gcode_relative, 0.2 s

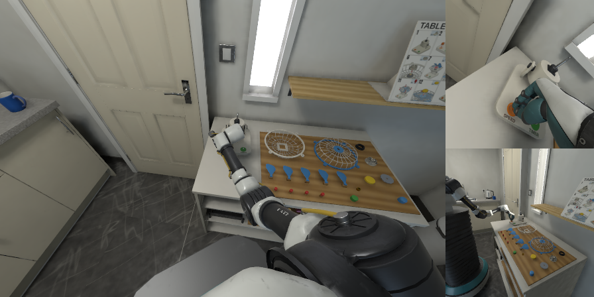R 599 -343 52, 2 -1 -100, 88 -47 2, 0, tips 15 41 124, 23 49 125, 6 48 124, -10 40 63, -21 39 57. Base. Head -26 47. Camera 65 -35 706, 60 -30 -74, -44 -90 1

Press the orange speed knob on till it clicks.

G91 G1 X0.4 Y-0.2 Z-0.3
M100 (ring) 0.0 0.0 -1.3
M100 (little) 0.0 1.0 -1.7
